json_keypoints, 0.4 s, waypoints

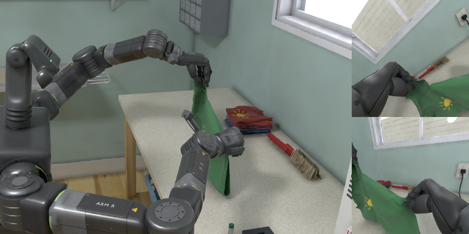R 621 22 1043, 27 71 -65, 92 0 38, 0, tips 14 40 125, 21 53 126, 4 50 127, -13 47 122, -28 49 109. L 619 239 1163, 38 6 -92, -92 0 -38, 0, tips 14 -40 125, 22 -51 126, 4 -50 126, -12 -47 122, -28 -48 110. Base. Camera 131 -1046 1638, 27 88 -40, 96 -28 3
{"right": {"points": [588.3, -62.9, 1121.7, 611.5, 22.1, 1039.6, 630.0, 22.1, 1047.3], "thumb": [14.5, 39.6, 125.2], "index": [20.7, 53.5, 126.4], "middle": [4.0, 50.1, 127.2], "ring": [-12.6, 46.7, 121.9], "little": [-28.0, 48.6, 109.5]}, "left": {"points": [573.2, 232.0, 1273.9, 609.8, 238.7, 1159.3, 628.2, 238.8, 1167.0], "thumb": [14.3, -39.7, 125.1], "index": [22.4, -50.8, 125.8], "middle": [4.2, -49.6, 125.9], "ring": [-12.3, -47.0, 121.9], "little": [-28.1, -48.4, 109.5]}, "base": [0.0, 0.0, 0.000]}

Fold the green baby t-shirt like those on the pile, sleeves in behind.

{"right": {"points": [608.0, -62.3, 1150.6, 636.2, 22.5, 1070.0, 654.2, 22.6, 1078.8], "thumb": [17.2, 60.4, 116.8], "index": [20.2, 41.2, 122.0], "middle": [4.5, 42.3, 123.6], "ring": [-12.6, 46.6, 121.8], "little": [-27.9, 48.6, 109.5]}, "left": {"points": [590.6, 232.6, 1302.2, 633.8, 238.8, 1190.0, 652.2, 238.9, 1198.9], "thumb": [16.7, -60.2, 117.3], "index": [20.0, -38.4, 120.7], "middle": [4.7, -43.4, 122.9], "ring": [-12.2, -47.5, 121.5], "little": [-28.0, -48.4, 109.5]}}
